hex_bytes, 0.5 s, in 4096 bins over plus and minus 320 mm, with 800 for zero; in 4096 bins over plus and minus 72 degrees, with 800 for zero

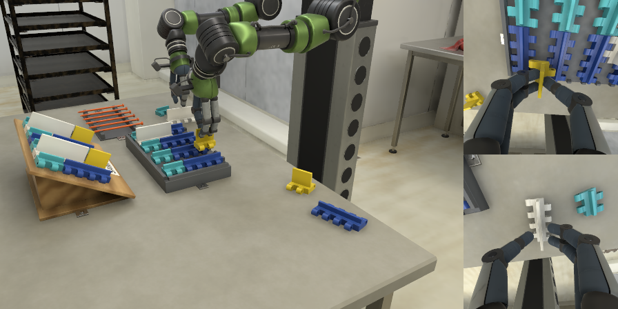R -160 406 1278, 0 100 0, -43 0 90, 22, tips 0 -20 145, 12 19 146, -12 19 146. L -65 378 949, 0 100 0, -50 0 87, 2, tips 0 10 145, 12 -8 146, -12 -9 146. Base. Camera 482, 0 42 91, 100 -1 0

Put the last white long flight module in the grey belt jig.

8058038C2800800800E9F8008288008007DE8008007D88018087F887685F7FA7F2FFF800800800800800800800800800800800800
